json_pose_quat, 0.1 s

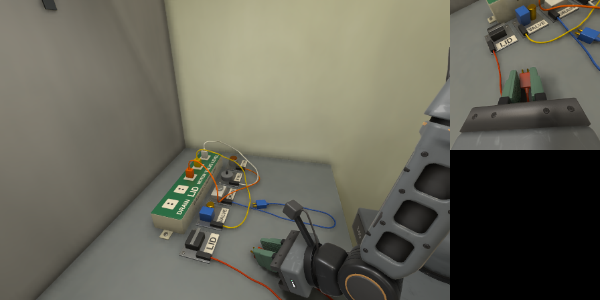R 416 129 24, 82 -33 -47, -37 -93 0, 20. Base. Camera 403 412 424, 27 -83 -48, -96 -29 -4
{"arm": {"position": [0.416, 0.129, 0.024], "rotation": [0.097, 0.841, -0.162, 0.507], "gripper": 0.020}, "base": [0.000, 0.000, 0.000]}

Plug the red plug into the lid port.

{"arm": {"position": [0.416, 0.129, 0.029], "rotation": [0.096, 0.842, -0.162, 0.506], "gripper": 0.000}}
